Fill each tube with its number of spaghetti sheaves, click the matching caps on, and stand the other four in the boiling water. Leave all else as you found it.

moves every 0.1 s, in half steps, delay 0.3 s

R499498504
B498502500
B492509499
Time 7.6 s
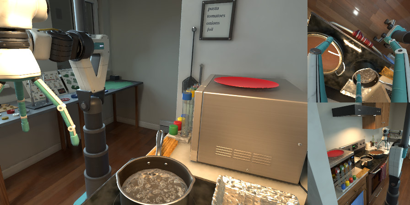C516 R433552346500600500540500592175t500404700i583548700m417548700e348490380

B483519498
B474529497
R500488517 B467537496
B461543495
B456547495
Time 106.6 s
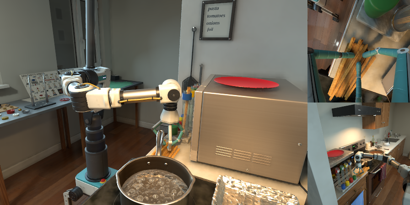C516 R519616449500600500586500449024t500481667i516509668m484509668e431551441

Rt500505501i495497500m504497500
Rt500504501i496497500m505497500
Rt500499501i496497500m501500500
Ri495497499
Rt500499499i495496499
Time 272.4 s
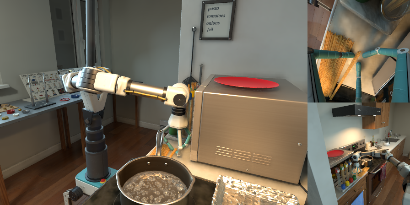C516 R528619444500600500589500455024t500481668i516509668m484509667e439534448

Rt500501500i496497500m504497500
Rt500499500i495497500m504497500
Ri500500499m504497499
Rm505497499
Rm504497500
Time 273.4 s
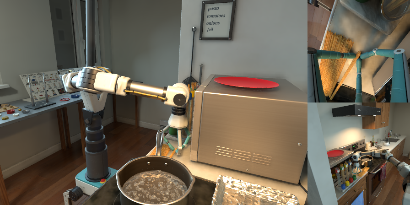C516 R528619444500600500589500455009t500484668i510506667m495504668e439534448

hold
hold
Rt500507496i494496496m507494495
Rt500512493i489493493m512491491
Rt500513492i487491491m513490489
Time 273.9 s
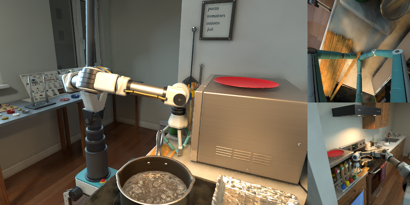C516 R528619444500600500589500455006t500487667i507505666m496505667e439534448

Rt500510495i488492492m512490491
Rt500509496i488491491m512490490
Rm513489489
hold
hold
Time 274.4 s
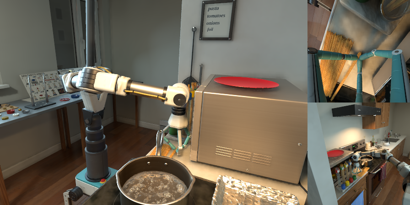C516 R528619444500600500589500455003t500490663i506505667m497505667e439534448

R497496503
R497494503
R497490503
R499484504
R494472513e497486501
R488462519e494476500
R488468519
hold
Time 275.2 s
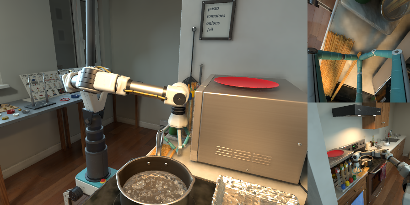C516 R528618444500600500589500455003t500490663i506505667m497505667e438533448

R496492507
hold
R499496504
hold
hold
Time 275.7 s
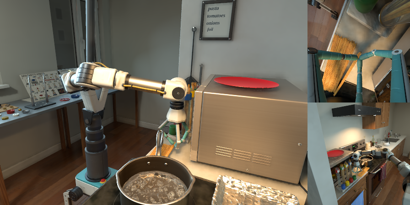C516 R526613446500600500589500455002t500490663i506505667m498505667e437530447

R495488509
R491476516
R484458524
R480446531
R473438533502504494500
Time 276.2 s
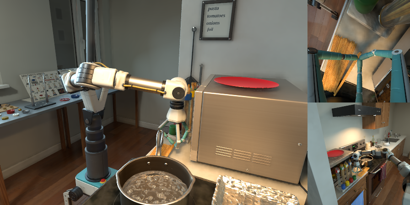C516 R526612447500600500589500455002t500490663i506505667m498505667e436529447

R467430532504510489500
R458416529505518478500
R454402527508526467500
R454388532509534459500e370468460
R458378535510538453500
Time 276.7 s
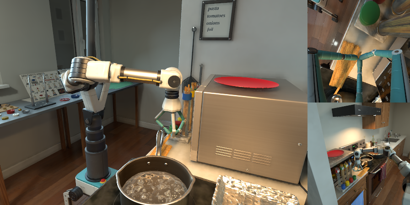C516 R521600453506600501587495451002t500490663i506505667m498505667e427523444

R470374543512540449500
R484374552512540449500
R500376559512540447500
R514380563512540449500e439478500
R525384567512540447500e456470507
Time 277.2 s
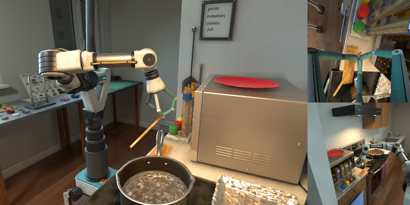C516 R516576460538592502566474430002t500490663i506505667m498505667e402517437

R532386571512540447500
R538390573510540447500
R544392574510542447500
R546394573510542447500
R549394572512542447500e533428550
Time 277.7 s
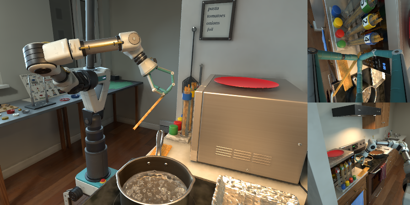C516 R522551472569572493531462413002t500490663i506505667m498505667e394510439

R551394572512540447500e540420561
R551392570510540447500e553418571
R551392570510540447500e565422581
R550390568511542445500e575426590
R551388564511542445500e580432598
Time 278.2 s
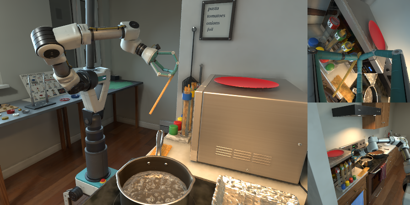C516 R534528485586545475491465407002t500490663i506505667m498505667e401494450

R550386562511542445500e584438606
R550388555510540447500e585450610
R550394547509538450500e583462610
R546412535509532457500
R538432525506526466500
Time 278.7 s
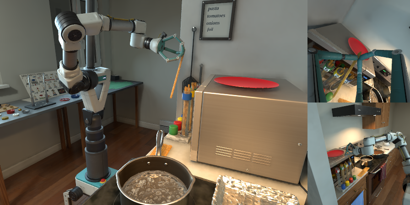C516 R544504495586515452454483413002t500490663i506505667m498505667e417480471

R523458513505516478500
hold
R501490503
R497496501499502497500
hold
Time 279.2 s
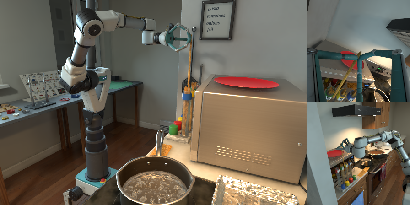C516 R551490499578500438438499422002t500490663i506505667m498505667e428476486

hold
hold
R508498500506500502500
R518498495512500502500
R528498490512500502500
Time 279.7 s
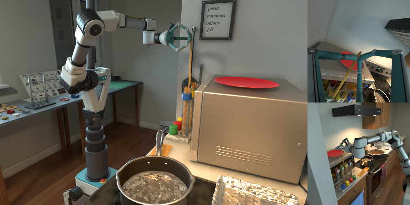C516 R551490499578499437437499422002t500490663i506505667m498505667e428476486

R533500487510500501500
R533502487
R529504488
R519514493
R506526500
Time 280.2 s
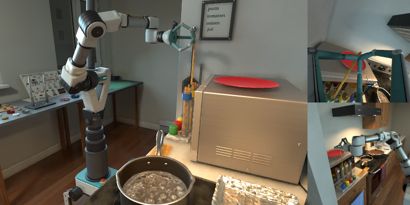C516 R556491496578504437437504422002t500490663i506505667m498505667e431479485

R496542505
R489556509
R489574507
R492590506e519518491
R496604505e527522494
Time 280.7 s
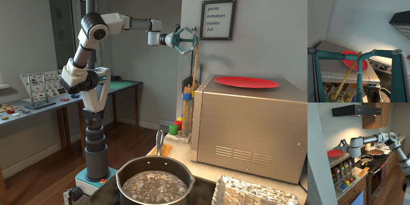C516 R558497496578504437437504422002t500490663i506505667m498505667e434481484

R498608506e533526496
R499614504e537532495
R499614504
R499612502
R497604503
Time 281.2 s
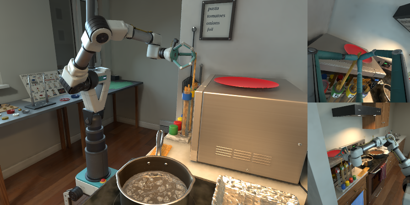C516 R558517496578504438437504422002t500490663i506505667m498505667e439485484

R497590503
R497570503
R499542504
hold
hold
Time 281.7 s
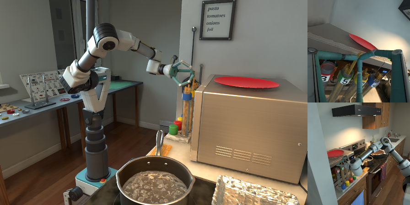C516 R557538496578504438437504422002t500490663i506505667m498505667e447492483

hold
hold
hold
R496496505t500507501i490493495m510491494
R496494507t500495516i503500514m495499513
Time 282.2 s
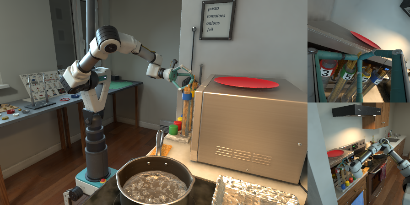C516 R557541496578504437437504422002t500490663i506505667m498505667e448493484

R488490513t500474532i520510526m477510526
R479488519t500471528i526514525m470514524
R464484529499498502500t500480514i524514515m471514516
R448482534498494508500t500490505i512507506m484509507e470472497
R428486530495486517500i505503502m494503502e445464476
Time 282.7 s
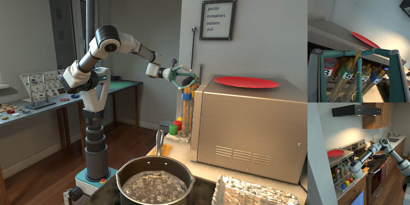C516 R556540497578504437437504422048t500466695i525515693m476514693e448493484

R417498518493476529500t500498501e419462452
R410512499490470539500m501499500
R409526482490464545500
R411536470489462549500
R416542466488460551500
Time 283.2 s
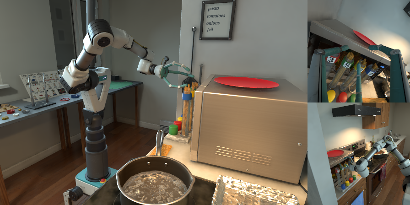C516 R543539502583513446446493416074t500456700i537522699m462522699e436486478

R422546461488458551500
R426550460488458551500
R431552458488458551500e376572401
R436554457488458553500e392582410
R443556453488458553500
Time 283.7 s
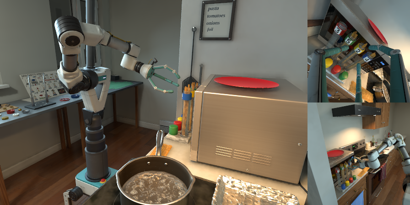C516 R526550495586539468478472407074t500456700i537522699m462522700e409489457

R451560449488458551500
R458560447488458551500
R465564443488456551500
R477564440488456551500
R485568435488456551500
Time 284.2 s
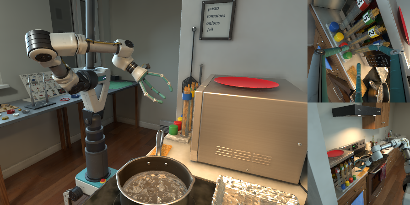C516 R514564486573566486517463409074t500456700i537522699m462522700e391504442

R497566434488458551500
R507566431486458550500
R517564432486458550500e578512505
R526564431486458550500e594504515
R534560431486458550500e610508522
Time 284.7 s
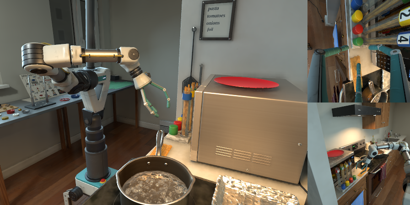C516 R510579473548588498555469422074t500456700i537522699m462522700e394513438

R539558435487460548500
R541552444489464543500
R535546454489468536500e607534527
R529538467490474531500e590534526
R522534476492478525500e576532524
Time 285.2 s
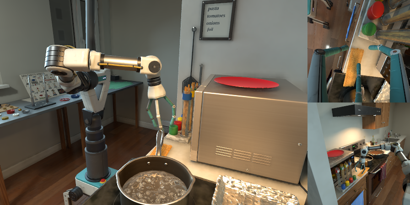C516 R514593459514599500582488444074t500456700i537522699m462522700e416515442

R518532483493482521500e566526525
R514530488494484519500e555524524
R511524493493488515500e547524519
R508520494495490511500e536528511
R504510499498494508500e521520507
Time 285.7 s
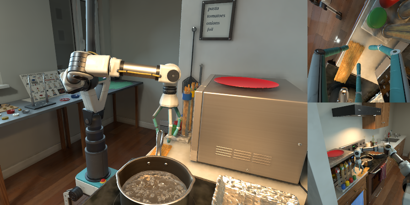C516 R518601452496600496591502458074t500456700i537522699m462522700e432520448

hold
hold
hold
hold
R492504506498510499500
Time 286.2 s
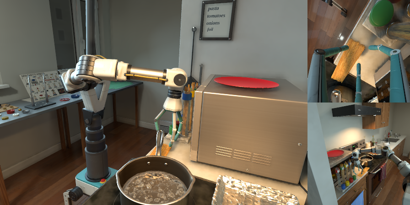C516 R519604451491599494592506462074t500456700i537522699m462522700e436523450

R485512508498518499500
R478518510498526499500
R476520509498526499500
R482520509500520500500
R490520505
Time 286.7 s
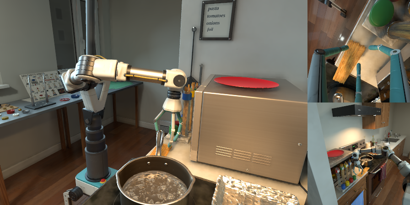C516 R517605452490599494589506455074t500456700i537522699m462522700e435523449

R494514498
R494506492
R494500486
R495496482
R500496479
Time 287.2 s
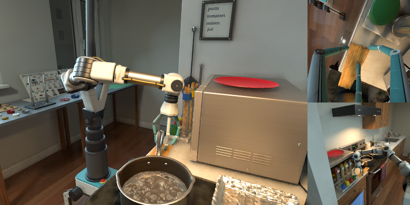C516 R515609452490599495585506448074t500456700i537522699m462522700e434524447

R505496476
R509498478
R511498478498500499500
R510498480
R510496482
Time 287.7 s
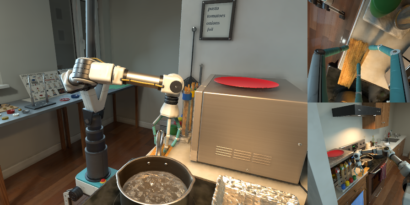C516 R515609447490599495585506448074t500456700i537522699m462522700e434525447

R507492492
R504488501
R500482508
R498478512
R497482510
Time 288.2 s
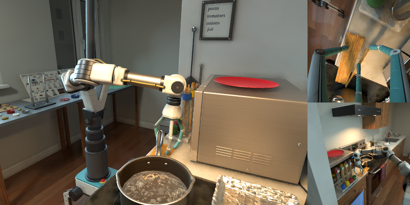C516 R517609444490599494585505448074t500456700i538522699m462522700e435526448

hold
hold
hold
R502502501501500498500t500503496i497498493m503499495
R506508500503498497500t500508481i492495478m507496480
